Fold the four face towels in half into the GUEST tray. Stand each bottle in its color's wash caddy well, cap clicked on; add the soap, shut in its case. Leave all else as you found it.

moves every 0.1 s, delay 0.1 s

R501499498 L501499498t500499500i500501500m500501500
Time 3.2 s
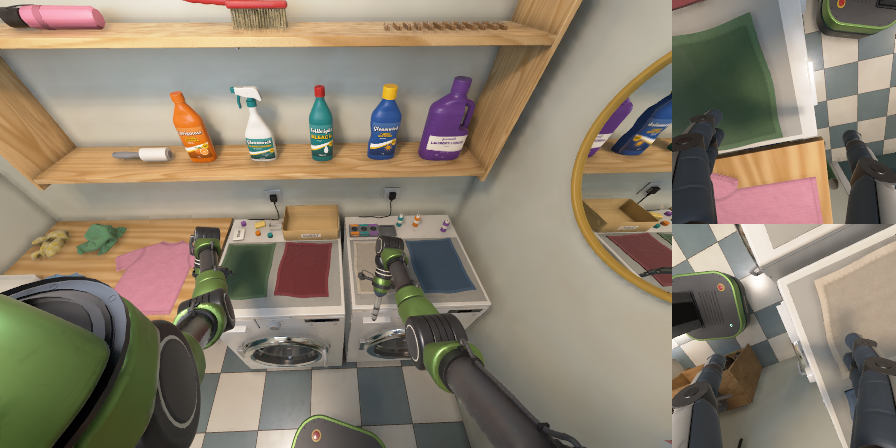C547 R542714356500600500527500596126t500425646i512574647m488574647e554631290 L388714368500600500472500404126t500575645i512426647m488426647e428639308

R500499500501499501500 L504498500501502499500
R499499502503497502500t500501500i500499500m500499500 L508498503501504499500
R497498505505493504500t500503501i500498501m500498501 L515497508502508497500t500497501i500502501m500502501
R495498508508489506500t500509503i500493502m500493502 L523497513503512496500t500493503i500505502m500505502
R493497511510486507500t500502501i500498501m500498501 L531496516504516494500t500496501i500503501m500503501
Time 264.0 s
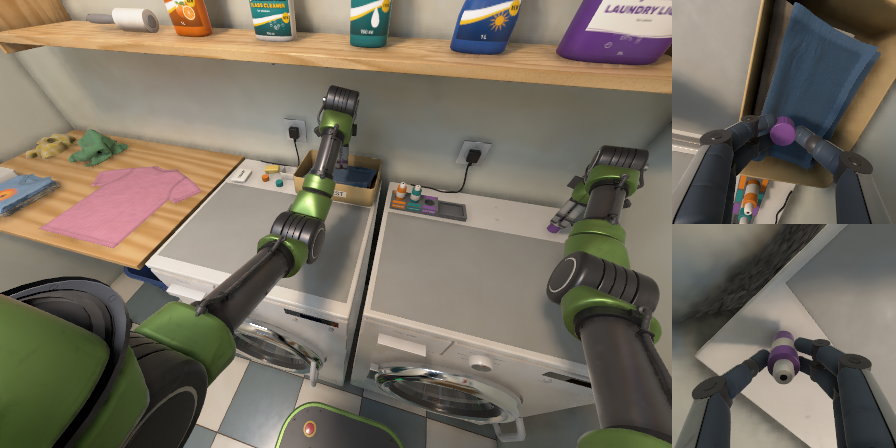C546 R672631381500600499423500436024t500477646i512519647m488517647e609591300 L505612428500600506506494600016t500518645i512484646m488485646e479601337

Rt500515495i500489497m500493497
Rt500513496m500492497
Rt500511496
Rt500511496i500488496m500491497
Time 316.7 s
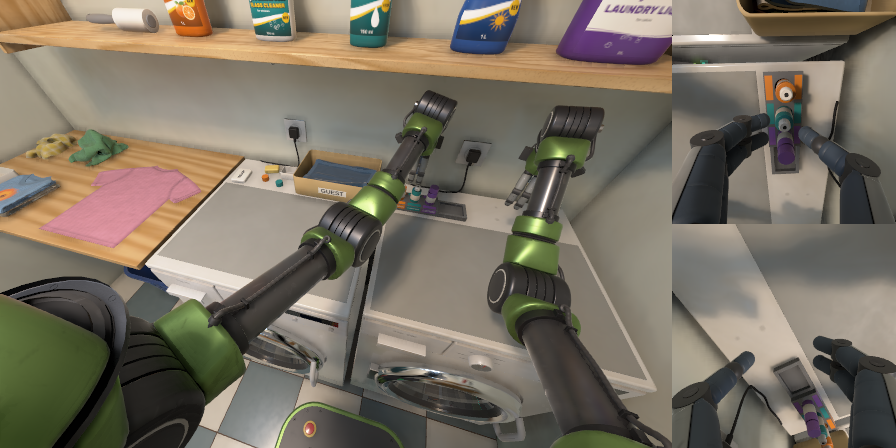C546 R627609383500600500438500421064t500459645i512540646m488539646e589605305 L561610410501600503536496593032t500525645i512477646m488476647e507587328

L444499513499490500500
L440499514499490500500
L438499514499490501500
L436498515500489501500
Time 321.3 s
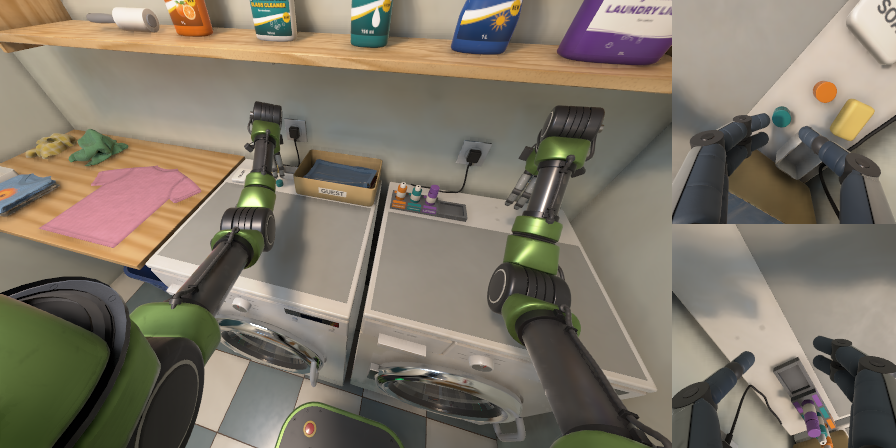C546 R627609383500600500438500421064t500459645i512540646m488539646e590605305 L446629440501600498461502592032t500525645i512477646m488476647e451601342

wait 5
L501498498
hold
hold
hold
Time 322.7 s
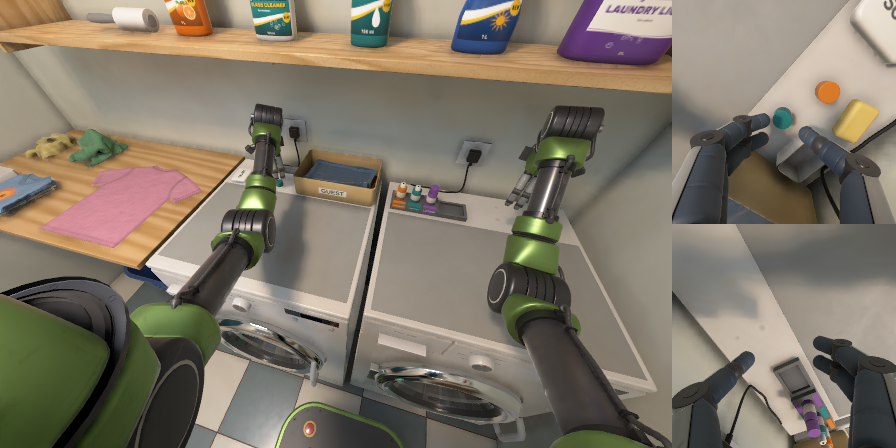C546 R627609383500600500438500421064t500459645i512540646m488539646e590605305 L446630439501600499461502592032t500525645i512477646m488476647e452602342

L500513498
L500512498
L500511498
L500510498
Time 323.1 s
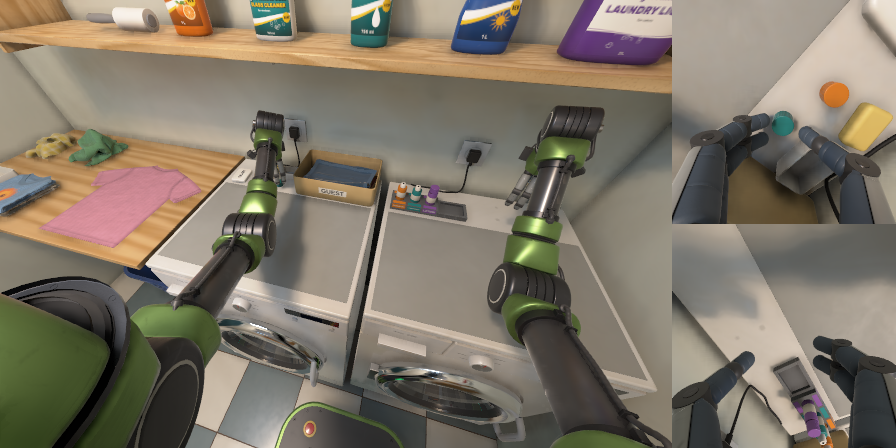C546 R627609383500600500438500421064t500459645i512540646m488539646e590605305 L446635439501600498461502592032t500525645i512477646m488476647e452604341

L500509498
L500507499
L500505499
hold
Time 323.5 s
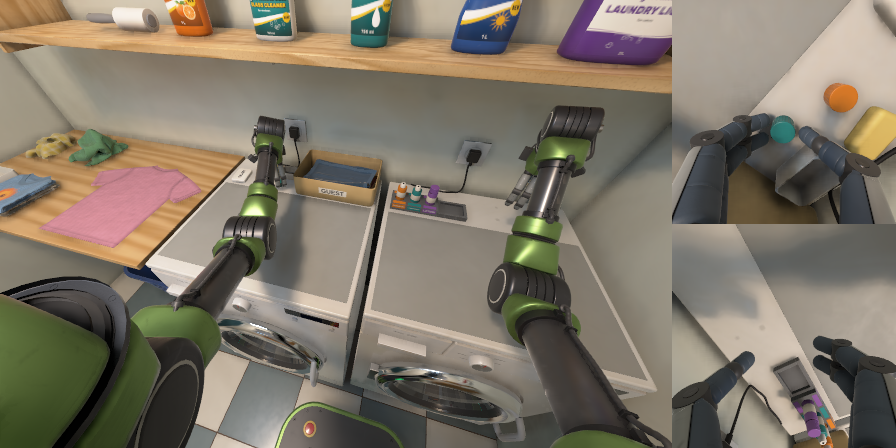C546 R627609383500600500438500421064t500459645i512540646m488539646e590605305 L446639439501600498461502592032t500525645i512477646m488476647e452606340

hold
hold
Lt500496500i500504500m500505500
hold
Li500504500m500505500
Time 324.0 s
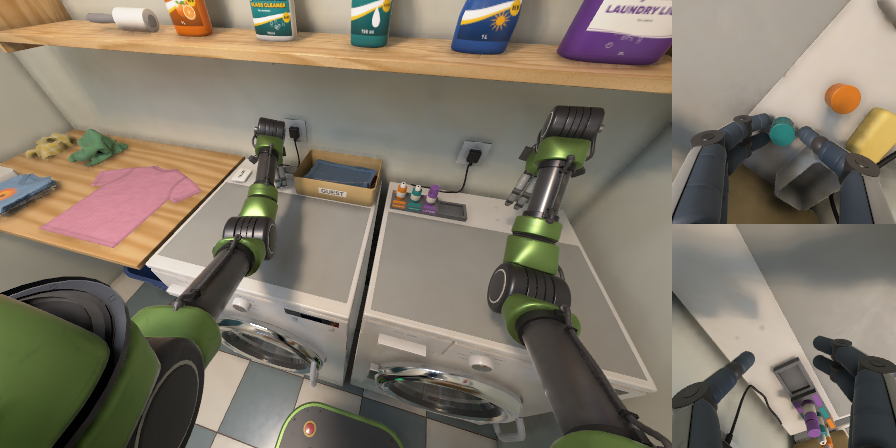C546 R627609383500600500438500421064t500459645i512540646m488539646e590605305 L446639439501600499461502592026t500522645i512479646m488479647e452606340

Lt500496500i500504500m500505500
Lt500496500i500504500m500505500
Li500504500m500505500
Lt500501500i500500501m500501500
Lt500493497i500505498m500506497
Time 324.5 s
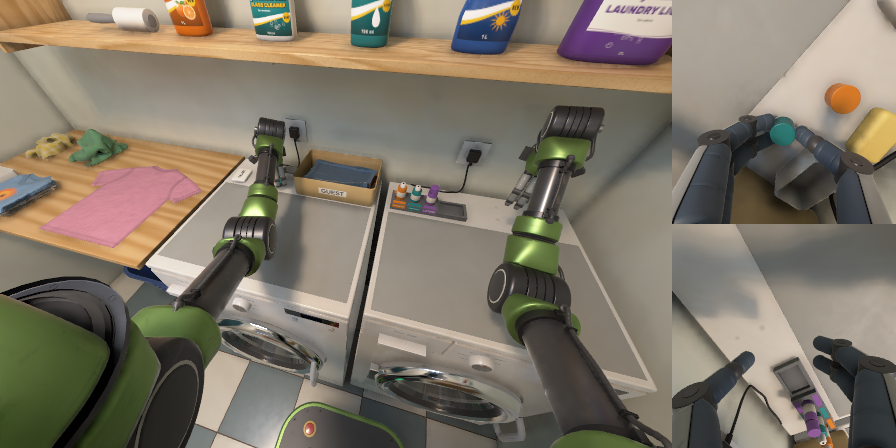C546 R627609383500600500438500421064t500459645i512540646m488539646e590605305 L446639439501600499461502592020t500520645i512482647m488483647e452606340

Lt500484493i500511495m500512495
Lt500479490i500516493m500516493
Lt500480492
hold
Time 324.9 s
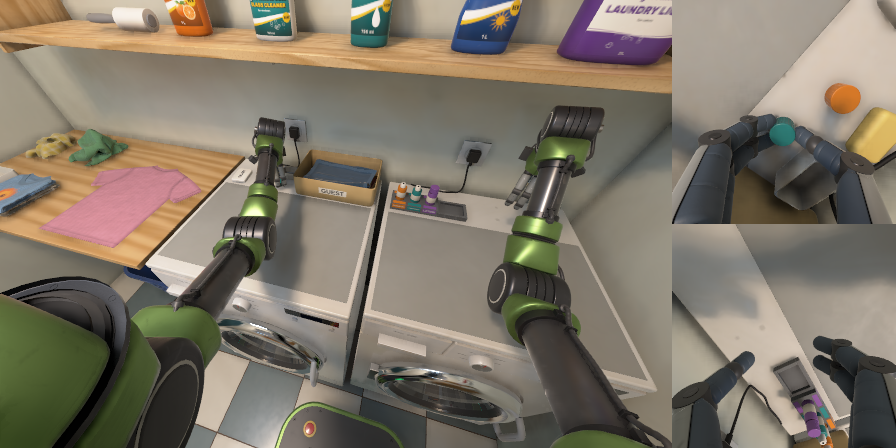C546 R627609383500600500438500421064t500459645i512540646m488539646e590605305 L446639439501600499461502592017t500518644i512483646m488484646e452606340

Lt500483493
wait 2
L500498498
L500497498
L500495498
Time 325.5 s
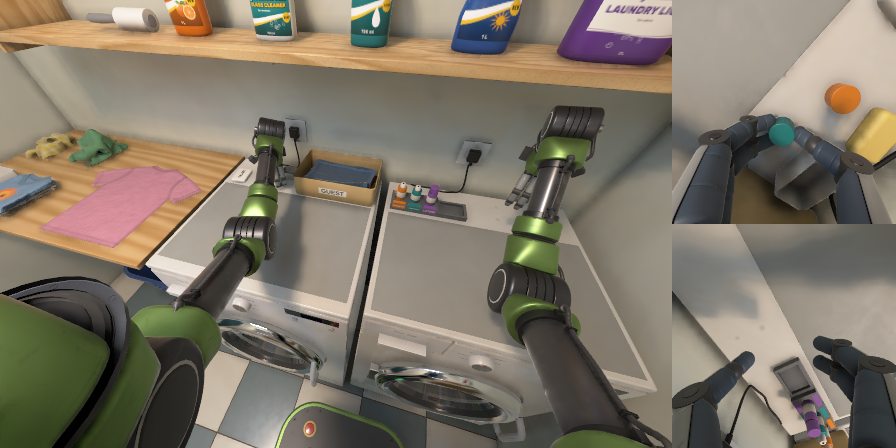C546 R627609383500600500438500421064t500459645i512540646m488539646e590605305 L446639439501600499461502592017t500517644i512483646m488484646e452606340

L500494499
L500492499
L500491499
L500489498
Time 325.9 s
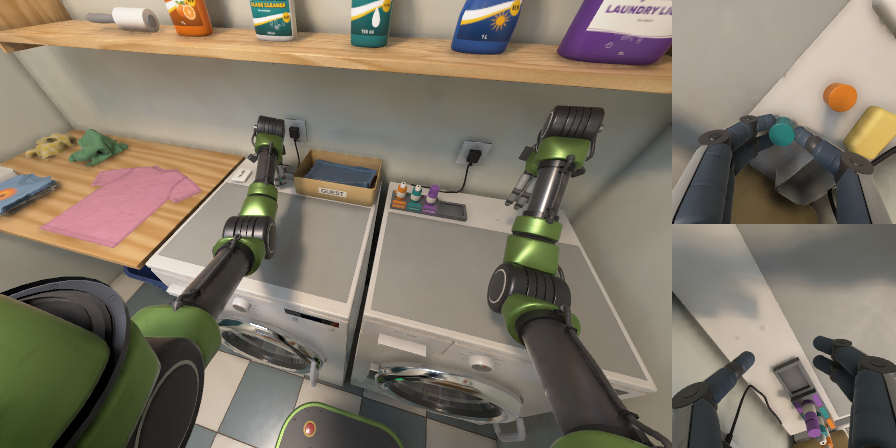C546 R627609383500600500438500421064t500459645i512540646m488539646e590605305 L446637439501600499461502592017t500517644i512483646m488484646e452605340

L500488498
L500486499
L500485499
L500483499
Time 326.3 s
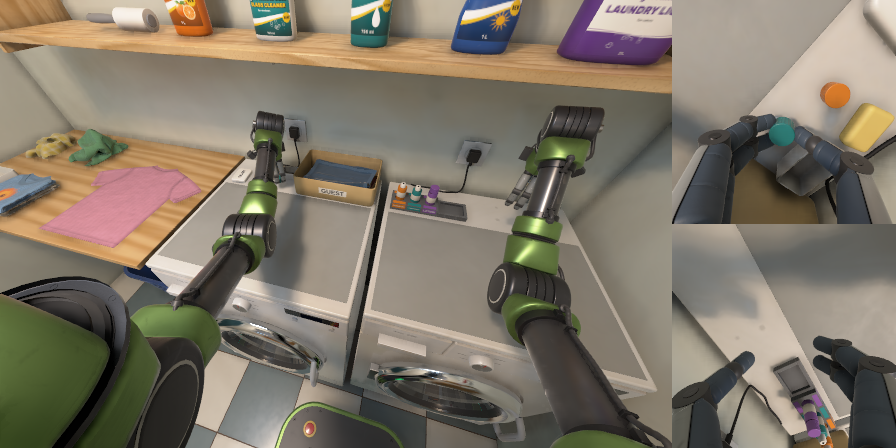C546 R627609383500600500438500421064t500459645i512540646m488539646e590605305 L446634439501600499461502592017t500517644i512483646m488484646e452604341

L500481498
L502478498500501500500
L503475498500502500500
L505473497501503501500
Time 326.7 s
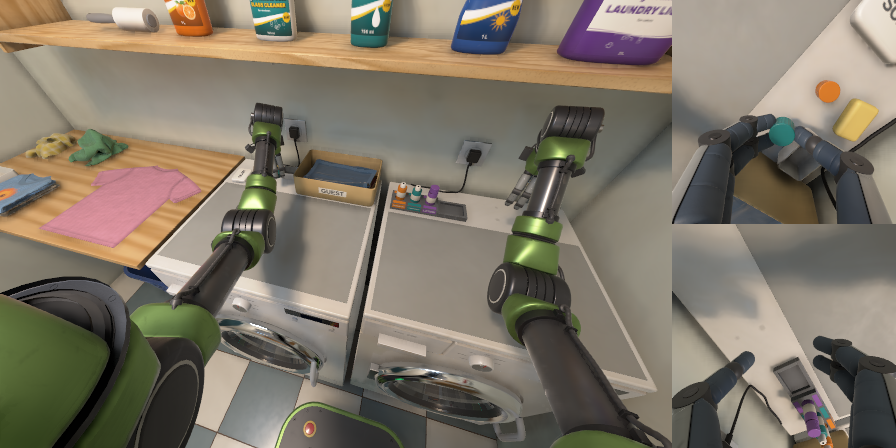C546 R627609383500600500438500421064t500459645i512540646m488539646e590605305 L447627439501600499462502592017t500517644i512483646m488484646e452601342

L507472497501503501500
L509474496501503500500
L510476496501504500500
L512482495500504500500
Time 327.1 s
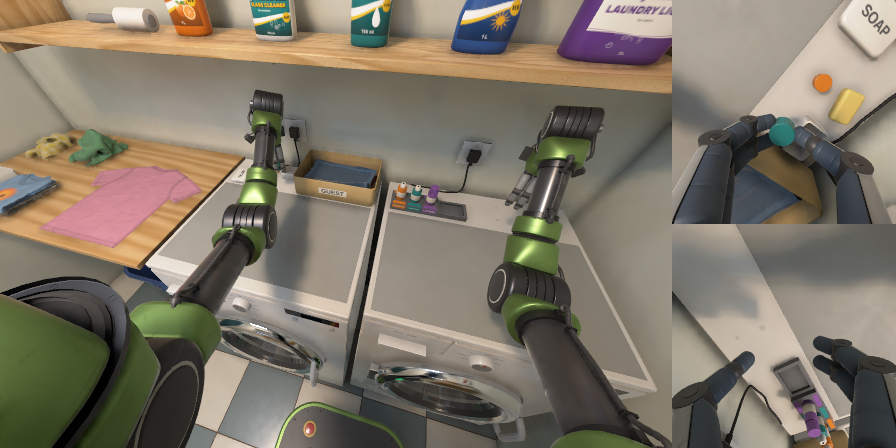C546 R627609383500600500438500421064t500459645i512540646m488539646e590605305 L449618439500600500465500594017t500517644i512483646m488484646e453598343

L514487494500505500500
L520490493500506500500
L527492491500507500500
L535493490500508500500
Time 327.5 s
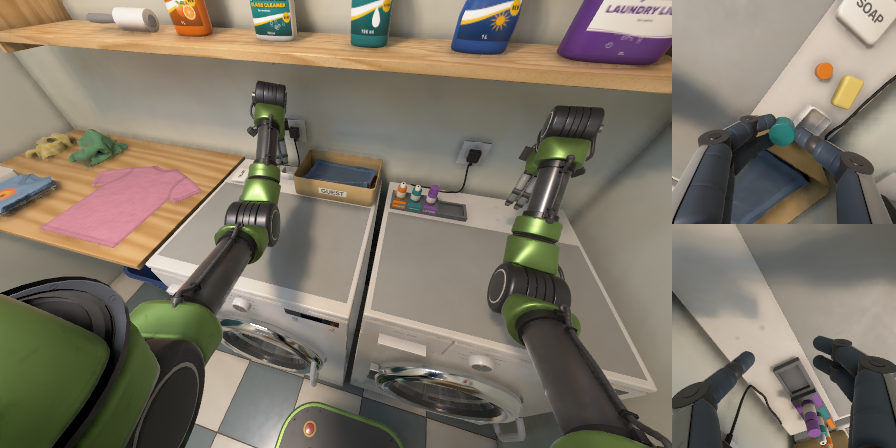C546 R627609383500600500438500421064t500459645i512540646m488539646e590605305 L453614437500600500470500595017t500517644i512483646m488484646e455598343

L541493489500508500500
L547494487500508500500
L550494486500507500500
L554495485500507500500
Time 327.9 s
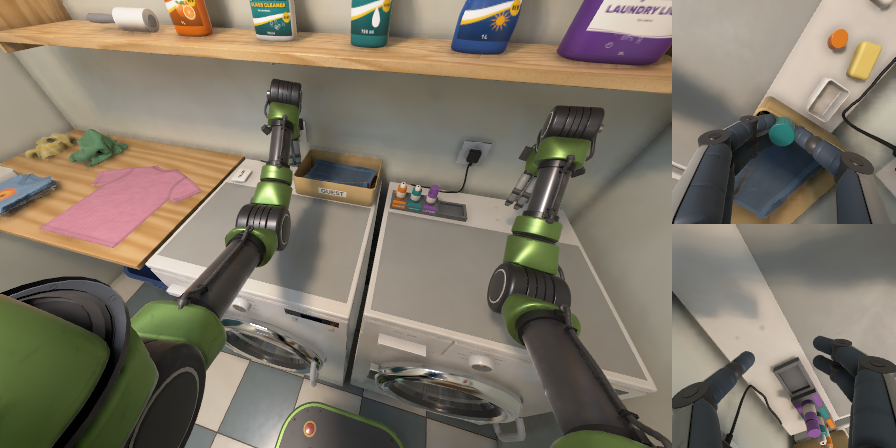C546 R627609383500600500438500421064t500459645i512540646m488539646e590605305 L467612434500600500479500598017t500517644i512483646m488484646e461599342

L553496485500507500500t500483494i500516494
L538497489
hold
L504499498500501499500
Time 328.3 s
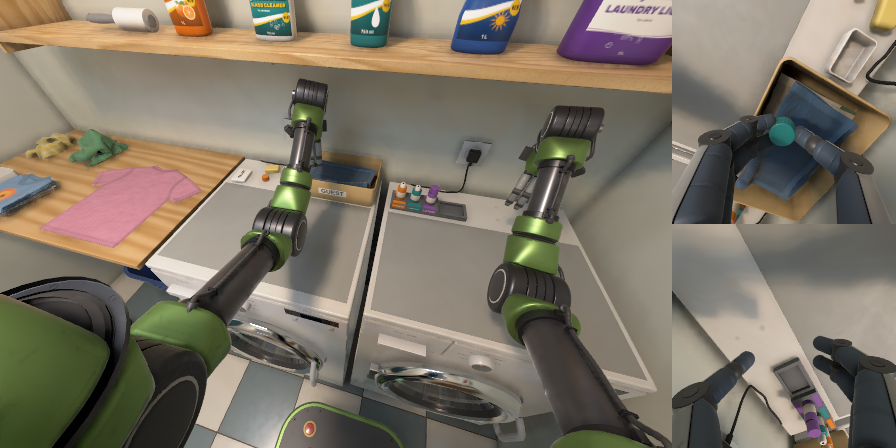C546 R627609383500600500438500421064t500459645i512540646m488539646e590605305 L484610430499600500487500599017t500517644i512483646m488484646e470600340

L500499499
hold
L503499498
L519498494500502500500
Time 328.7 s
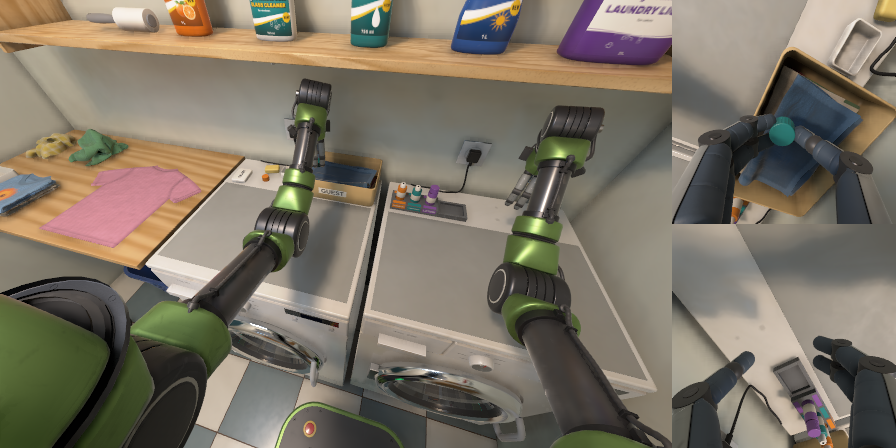C546 R627609383500600500438500421064t500459645i512540646m488539646e590605305 L486610429500600500488500599017t500517644i512483646m488484646e471600340

L537498489500505500500
L550497486500507500500
L553498485500508500500
L551498486500508500500
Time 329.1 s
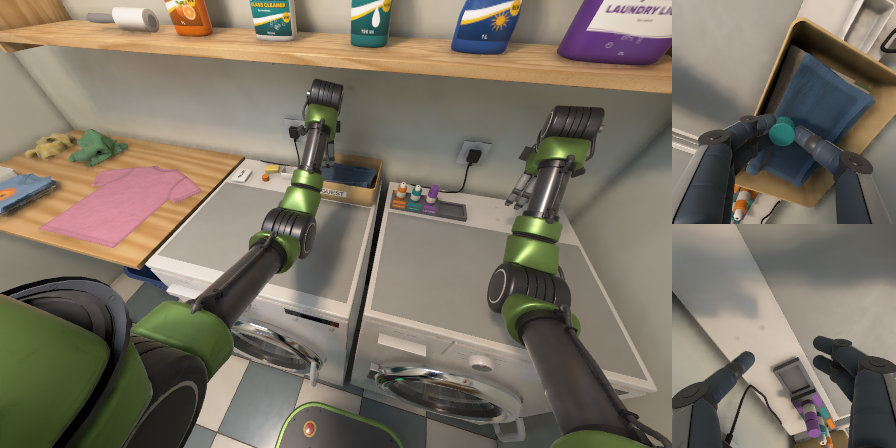C546 R627609383500600500438500421064t500459645i512540646m488539646e590605305 L496610427500600500493500600017t500517644i512483646m488484646e476600339

L549499487500508500500
L548499487500508500500
L549499487500508500500
L550499487499508500500
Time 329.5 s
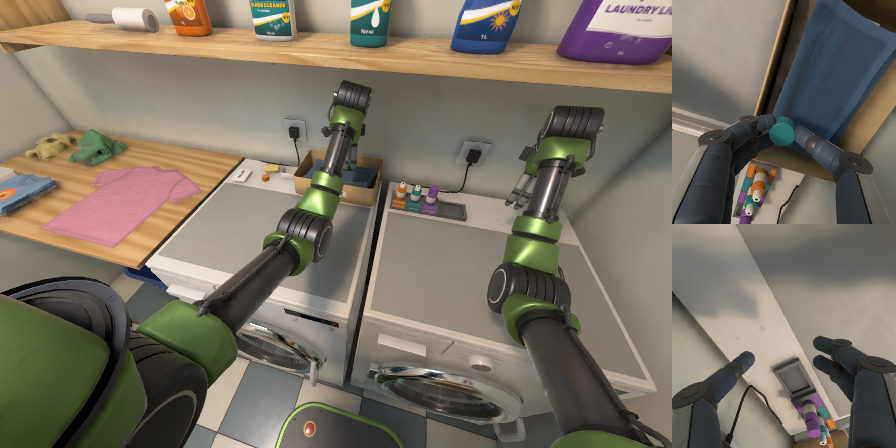C546 R627609383500600500438500421064t500459645i512540646m488539646e590605305 L513610423500600500502500600017t500517644i512483646m488484646e484599336

L551499487499508500500
L551500486499508500500
L551500487500508499500
L549500487500508499500
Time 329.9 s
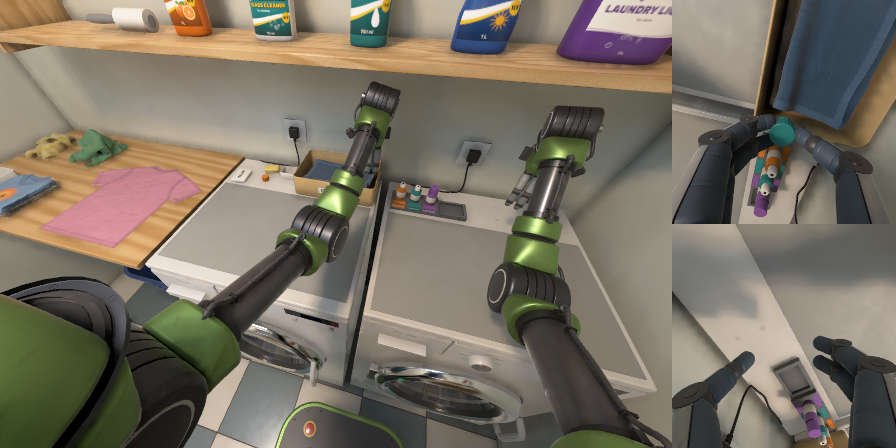C546 R627609383500600500438500421064t500459645i512540646m488539646e590605305 L531610418499600499512501599017t500517644i512483646m488484646e493594334

L547500488500508500500
L543500488500508500500
L540500489500508500500
L536501489499507499500
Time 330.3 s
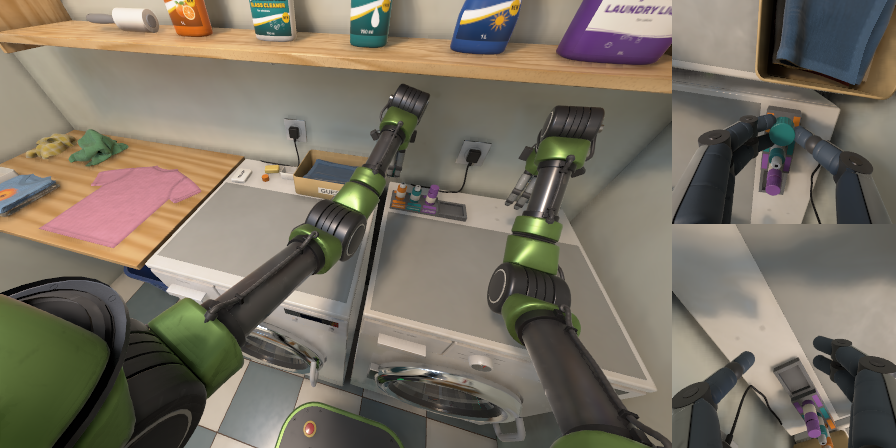C546 R627609383500600500438500421064t500459645i512540646m488539646e590605305 L548610415499600498521502598017t500517644i512483646m488484646e501588332

L531500491499507499500
L525501492500506499500
L519501493500505500500
L515503494
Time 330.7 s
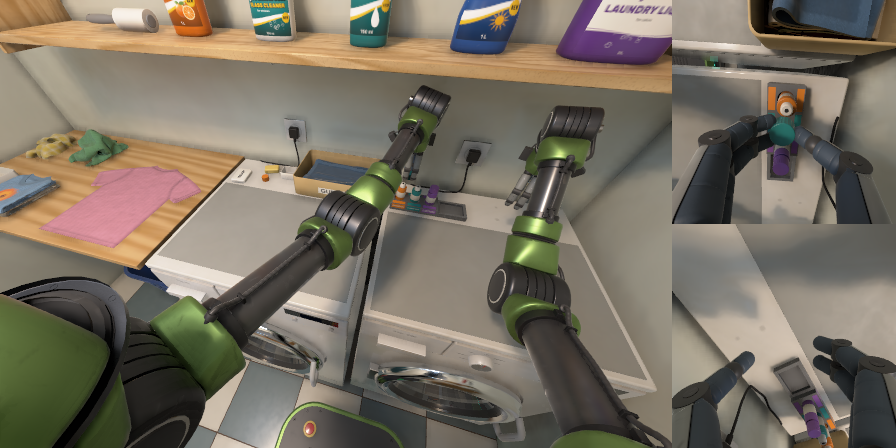C546 R627609383500600500438500421064t500459645i512540646m488539646e589605305 L560611412499600497530503596017t500517644i512483646m488484646e506582330

L512503495500502500500
L509504496
L507503496500502499500
L506503496
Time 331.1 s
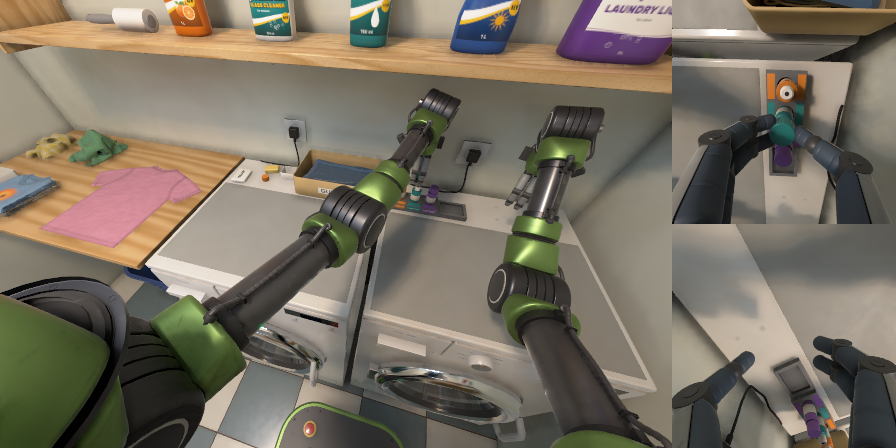C546 R627609383500600500438500421064t500459645i512540646m488539646e589605305 L565612410499600497533503595017t500517644i512483646m488484646e508578329

L504503497
L503502497500501500500
L501502498
hold
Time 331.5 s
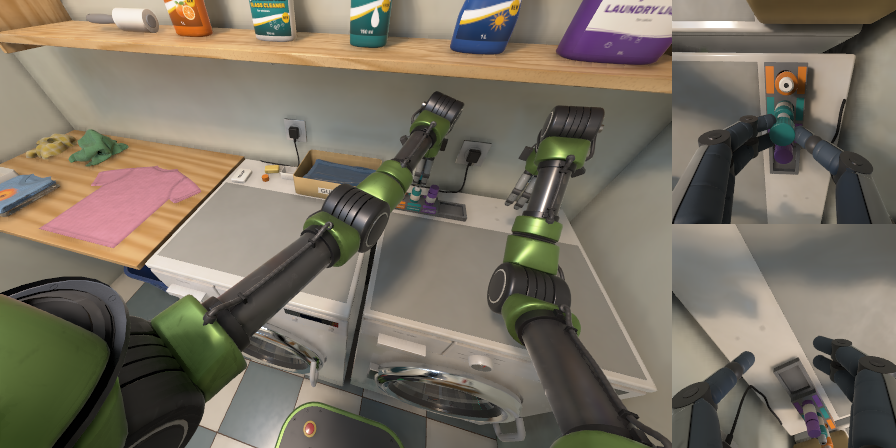C546 R627609383500600500438500421064t500459645i512540646m488539646e589605305 L567614410499600497534503594017t500517644i512483646m488484646e509577328

L498500498
hold
hold
Lt500483493i500517493
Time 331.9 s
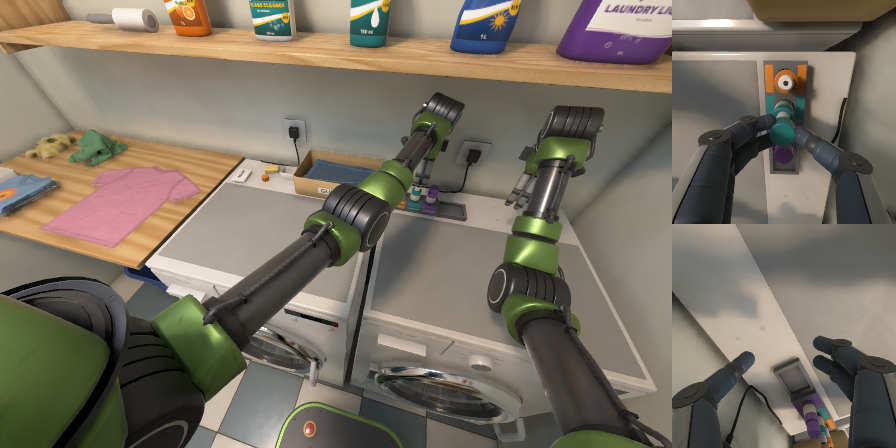C546 R627609383500600500438500421064t500459645i512540646m488539646e589605305 L568614410499600497534503594017t500517644i512483646m488484646e509577328

hold
hold
L497499498
L496499498
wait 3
